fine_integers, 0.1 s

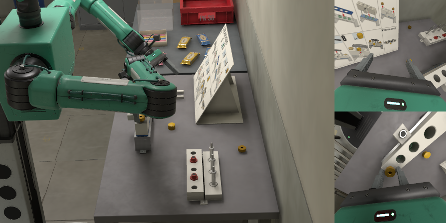R 378 74 138, 0 0 -100, 59 81 0, 37. L 482 349 159, 69 -40 -60, -50 -86 1, 96. Base. Camera 558 -1699 1195, -4 86 -51, 100 2 -5
37789,7417,13818,-9751,-29855,48,3671,48197,34911,15882,25287,-6769,12584,9576,0,0,0

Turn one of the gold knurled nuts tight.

37729,7405,13739,-2785,-31281,67,3671,48204,34932,15878,25287,-6765,12579,9576,-11,-1,-4
